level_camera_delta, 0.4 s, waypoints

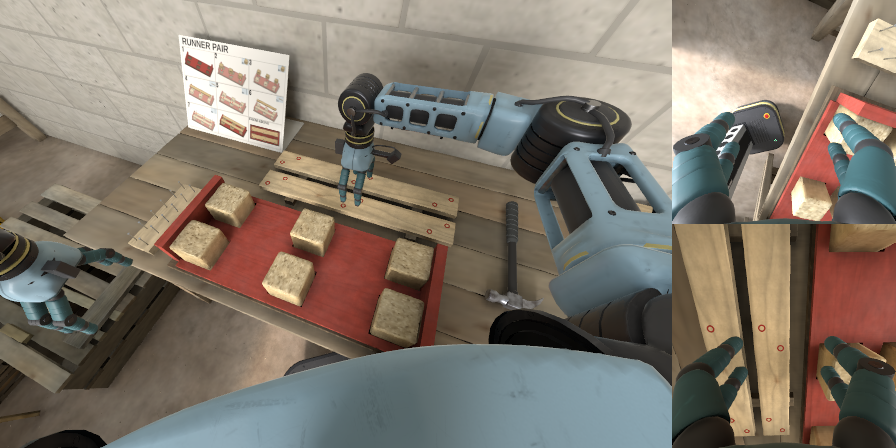R 54 469 418, 4 100 -3, -35 -2 -93, 85, tips 19 -51 131, 19 50 131, -19 50 131, -19 -50 131. L -420 427 130, 0 100 0, 4 0 100, 103, tips 19 59 131, 19 -59 131, -19 -59 131, -19 59 131. Base. Head -13 57. Camera 584, 0 84 54, 100 0 0

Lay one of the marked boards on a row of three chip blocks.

R496581526504500504501t500500500i500501500m500501500r500499500 L500500500500500500499t500501500i500500500m500499500r500500500 B500500500
